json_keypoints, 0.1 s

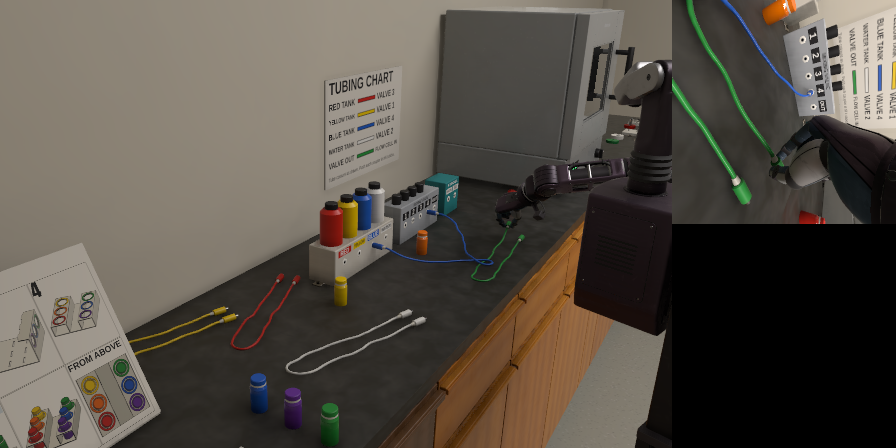R 537 -362 45, 21 -49 -85, 90 43 -2, 2, tips 13 29 105, 14 50 106, 5 37 60, -8 34 54, -18 33 48. Base. Camera -377 1077 653, 70 -62 -35, -66 -75 1
{"arm": {"points": [511.4, -303.6, 146.7, 526.8, -366.9, 45.4, 546.9, -357.4, 44.9], "thumb": [13.2, 28.6, 104.6], "index": [13.8, 50.0, 105.9], "middle": [5.5, 36.9, 60.0], "ring": [-8.0, 34.1, 53.7], "little": [-18.0, 32.8, 48.3]}, "base": [0.0, 0.0, 0.000]}

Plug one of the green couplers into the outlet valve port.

{"arm": {"points": [502.2, -308.5, 155.4, 526.1, -368.2, 53.6, 542.6, -356.9, 52.8], "thumb": [13.4, 35.3, 102.2], "index": [14.3, 42.9, 103.1], "middle": [5.4, 36.8, 58.4], "ring": [-8.1, 34.1, 52.0], "little": [-16.9, 32.8, 47.1]}, "base": [0.1, 0.1, 0.000]}
